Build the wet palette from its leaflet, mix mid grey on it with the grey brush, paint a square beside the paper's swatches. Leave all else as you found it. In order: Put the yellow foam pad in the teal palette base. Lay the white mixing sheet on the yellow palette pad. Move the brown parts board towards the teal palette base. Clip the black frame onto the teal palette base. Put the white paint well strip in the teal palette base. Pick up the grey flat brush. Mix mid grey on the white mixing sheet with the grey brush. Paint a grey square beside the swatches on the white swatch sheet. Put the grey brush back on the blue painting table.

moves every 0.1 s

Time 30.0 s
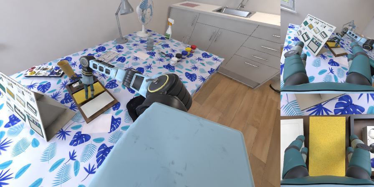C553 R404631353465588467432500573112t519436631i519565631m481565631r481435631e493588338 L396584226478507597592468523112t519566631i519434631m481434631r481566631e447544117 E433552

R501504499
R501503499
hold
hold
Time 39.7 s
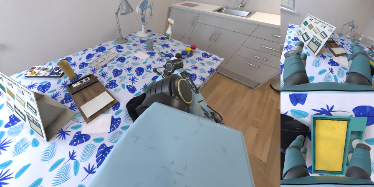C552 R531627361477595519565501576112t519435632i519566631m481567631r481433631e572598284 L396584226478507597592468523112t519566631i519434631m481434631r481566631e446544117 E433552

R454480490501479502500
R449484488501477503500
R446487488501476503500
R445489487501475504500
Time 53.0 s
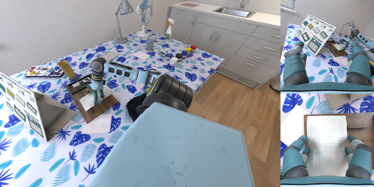C553 R429624337463588469435500576100t519443632i519559631m481557631r481444631e524592343 L396584226478507597592468523112t519566631i519434631m481434631r481566631e447544117 E433552

R553493527500521500500
R557494530500523500500e563486492
R558496530500523500500e558496481
R559497530500523499500
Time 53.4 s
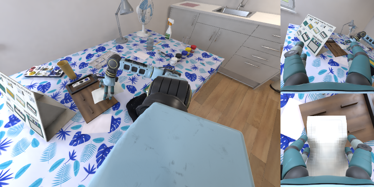C553 R444622345457587477453500588100t519443632i519559631m481557631r481444631e543588342 L396584226478507597592468523112t519566631i519434631m481434631r481566631e447544117 E433552

R561498530500524499500
R563498529500525499500
R565500526500525498500
R567501521500525498500
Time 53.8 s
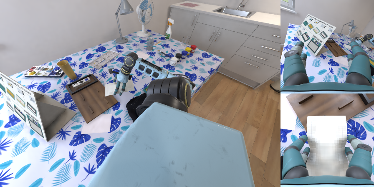C553 R465621356451587490481500598100t519443632i519559631m481557631r481444631e558593329 L396584226478507597592468523112t519566631i519434631m481434631r481566631e446544117 E433552

R568502516500525498500
R568503511500525499500
R569505506500525499500
R569506501500525499500
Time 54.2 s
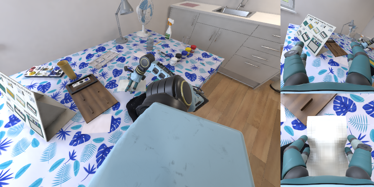C553 R486621361451587504508500600100t519443632i519559631m481557631r481444631e568596312 L396584226478507597592468523112t519566631i519434631m481434631r481566631e446544117 E433552

R569507496500525498500
R568507493500524499500e510504433
R568508491499524499500e500507433
R567509490499524499500e495505435
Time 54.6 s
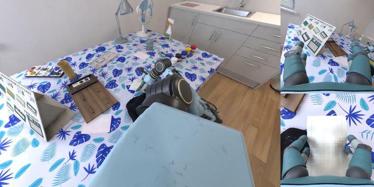C553 R508623361454587517534500594100t519443632i519559631m481557631r481444631e573598290 L396584226478507597592468523112t519566631i519434631m481434631r481566631e446544117 E433552

R567509489499525499500e487507439
R566509489499525499500e482507445
R564509489499524499500e482505452
R555508490499520499500
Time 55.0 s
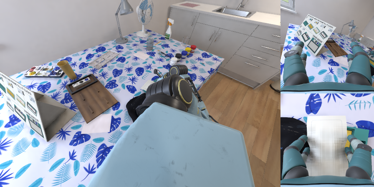C552 R529625358460587528558500581100t519443632i519559631m481557631r481444631e568600272 L396584226478507597592468523112t519566631i519434631m481434631r481566631e446544117 E433552

R543507492499516499500
R527505495
hold
hold
